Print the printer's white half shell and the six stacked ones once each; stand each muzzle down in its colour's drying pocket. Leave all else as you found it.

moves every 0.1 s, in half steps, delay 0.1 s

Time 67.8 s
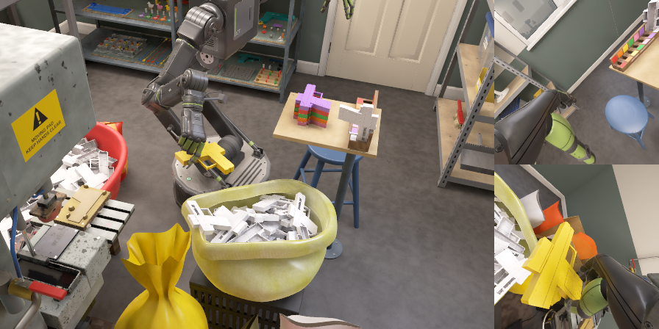C540 R461713502461591485535500406028t515517624i516575625m506545563r490543556l478541551e433711580 L607680715500600500412500548096t515512623i521394624m504394625r487393622l472396602e565660794

R378514495502544500500
R378514501500544500500
R379514507500542500500
R380514512500542500500e479500519
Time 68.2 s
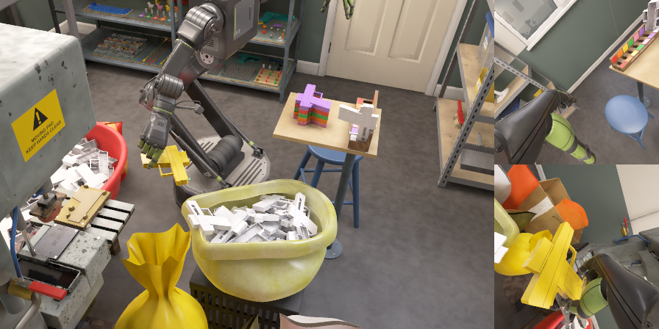C540 R437716502459591498506500400028t515517624i516575625m506545563r490543556l478541551e431713583 L607680715500600500412500548096t515512623i521394624m504394625r487393622l472396602e565660794

R378516517500542500500
R381516522502542500500
R384516529502542500500
R390514529500538502500
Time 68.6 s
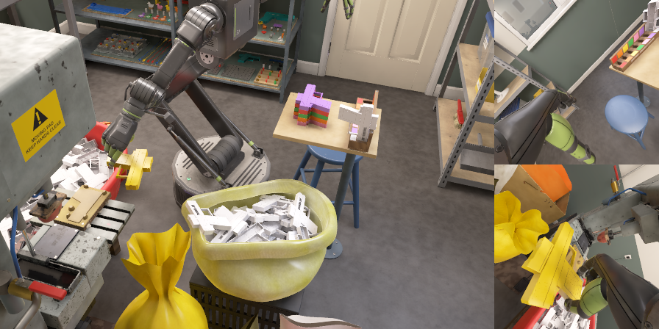C540 R411719506461591511474500403028t515517624i516575625m506545563r490543556l478541551e427713587 L607680715500600500412500548096t515512623i521394624m504394625r487393622l472396602e565660794

R406518512500532502500
R424524492500524500500
R447528464500514500500
R468530445
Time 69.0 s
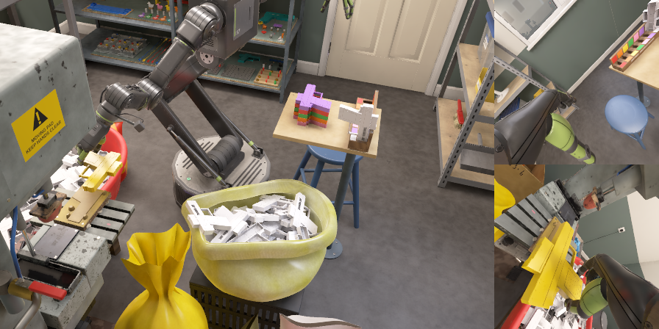C540 R389723509465591520451500413028t515517624i516575625m506545563r490543556l478541551e425711587 L607680715500600500412500548096t515512623i521394624m504394625r487393622l472396602e565660794

R486524449
R494516466
R500508484
hold
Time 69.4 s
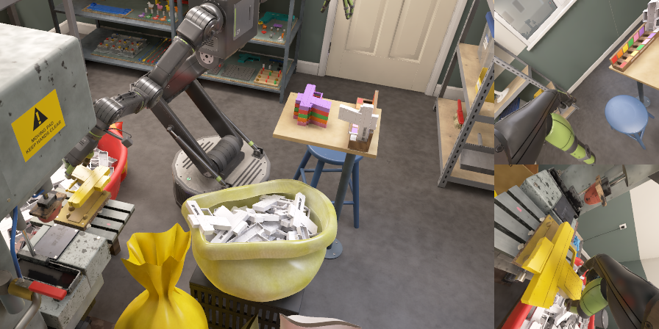C540 R384729499465591522449501414028t515517624i516575625m506545563r490543556l478541551e426705580 L607680715500600501412500548096t515512623i521394624m504394625r487393622l472396602e565660794

hold
hold
hold
hold
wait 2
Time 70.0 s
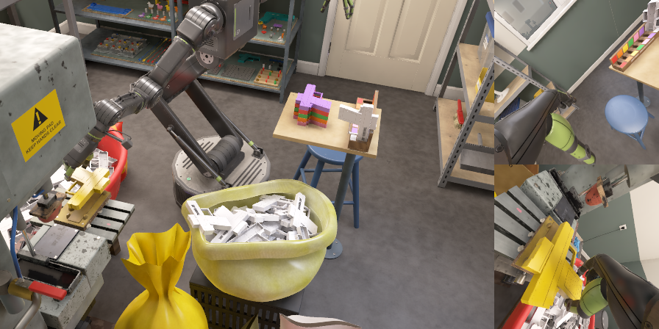C540 R384729498465591521449500414028t515517624i516575625m506545563r490543556l478541551e426705580 L607680715500600501412500548096t515512623i521394624m504394625r487393622l472396602e565660794

hold
R506496501
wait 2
R502498499
R501500488502500500500
